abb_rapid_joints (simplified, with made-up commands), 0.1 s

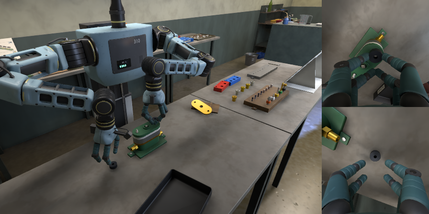R joints 102 76 -123 134 -100 79 -66, 315 -280 61, -10 -7 -99, 56 -83 0, 39, tips 18 -28 131, 19 27 131, -19 26 131, -19 -27 131. L joints 69 10 -80 111 -112 98 136, 335 -64 119, 7 -8 -99, 78 63 0, 21, tips 18 19 130, 19 -18 131, -19 -5 126, -19 5 126. Torso joints 735. Base. Camera 834 -503 554, -63 60 -49, 70 72 -2
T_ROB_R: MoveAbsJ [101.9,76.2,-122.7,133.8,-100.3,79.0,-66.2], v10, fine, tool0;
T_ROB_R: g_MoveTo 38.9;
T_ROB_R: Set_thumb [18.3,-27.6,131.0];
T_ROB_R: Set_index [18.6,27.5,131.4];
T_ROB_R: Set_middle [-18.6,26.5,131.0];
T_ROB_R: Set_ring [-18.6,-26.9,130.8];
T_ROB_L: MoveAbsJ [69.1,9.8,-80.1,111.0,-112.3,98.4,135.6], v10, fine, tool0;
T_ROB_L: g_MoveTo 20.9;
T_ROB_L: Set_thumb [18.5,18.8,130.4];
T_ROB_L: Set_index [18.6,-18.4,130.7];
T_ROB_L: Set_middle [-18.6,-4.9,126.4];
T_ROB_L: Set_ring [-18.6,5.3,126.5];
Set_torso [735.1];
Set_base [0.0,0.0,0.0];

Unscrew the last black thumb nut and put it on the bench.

T_ROB_R: Set_thumb [18.3,-27.4,130.9];
T_ROB_R: Set_index [18.6,27.4,131.5];
T_ROB_R: Set_middle [-18.6,26.8,131.1];
T_ROB_R: Set_ring [-18.6,-27.0,130.8];
T_ROB_L: MoveAbsJ [67.1,8.9,-78.7,110.7,-115.4,102.6,160.6], v80, fine, tool0;
T_ROB_L: g_MoveTo 6.8;
T_ROB_L: Set_thumb [18.5,12.8,128.4];
T_ROB_L: Set_index [18.6,-8.4,127.7];
T_ROB_L: Set_middle [-18.6,0.1,123.4];
T_ROB_L: Set_ring [-18.6,0.3,123.5];
Set_base [-0.3,0.2,0.0];
